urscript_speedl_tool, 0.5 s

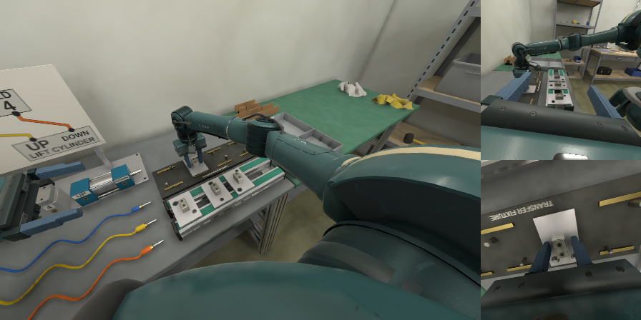R -190 491 506, 0 100 0, -83 0 -56, 40. L -337 278 210, 88 7 47, 46 14 -88, 110. Base. Camera 1392, 0 69 73, 100 0 0

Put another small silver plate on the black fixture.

speedl(in_tool([0.000, 0.000, -0.030, 0.00, 0.00, 0.00]), a=5) # right
rq_move(145) # right
speedl(in_tool([0.000, 0.000, 0.000, 0.00, 0.00, 0.00]), a=5) # left
rq_move(0) # left
set_base([0.000, 0.000, 0.000])
